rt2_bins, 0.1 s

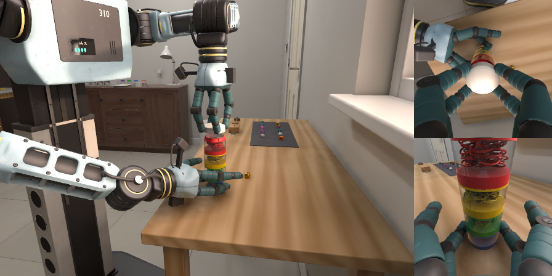R 460 17 818, 30 93 -19, 95 -31 0, 112, tips 19 -66 131, 19 66 131, -19 30 137, -19 -30 137. L 458 18 941, 1 0 -100, -7 100 0, 30, tips 19 22 130, 19 -24 131, -19 -24 131, -19 23 131. Base. Camera 736 -501 1077, -48 84 -27, 87 49 -2

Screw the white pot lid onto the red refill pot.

0 128 128 128 128 128 128 0 128 128 128 128 128 128 128 128 128 128 128 128 128 128 125 128 129 128 221 128 128 128 128 128 128 128 128 128 128 128 128 128 128 128
